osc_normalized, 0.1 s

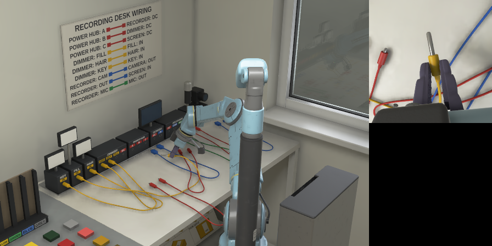R 638 -362 72, 39 25 -89, 53 -85 0, 12. Base. Camera -699 1230 1155, 57 -71 -41, -78 -63 1

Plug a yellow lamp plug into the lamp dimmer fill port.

[0.093, 0.093, 0.001, 0.001, 0.000, -0.104, 1.00, 0.000, 0.000, 0.000]
